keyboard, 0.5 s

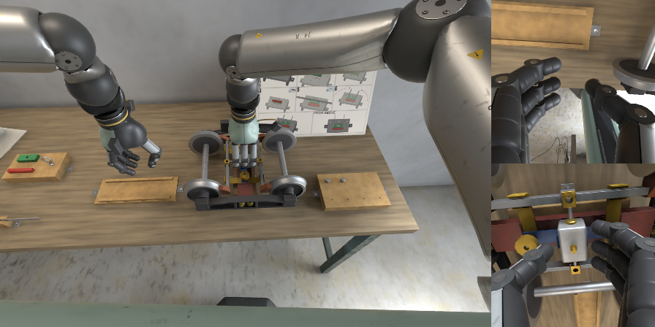R -5 543 420, 0 100 -5, 5 -5 -100, 41, tips 0 -31 145, 23 28 147, 0 28 147, -23 28 147. L -261 479 345, 1 100 -1, 100 -1 3, 27, tips 0 23 145, 23 -22 147, 0 -22 146, -23 -21 146. Base. Head 1 54. Camera 673, 0 81 58, 100 0 0

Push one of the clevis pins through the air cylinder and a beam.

R> d89 r25 s10 q10 x16 thumb 0 8 -1 index 0 -6 -1 middle 0 -7 -1 ring 0 -6 0 L> d1
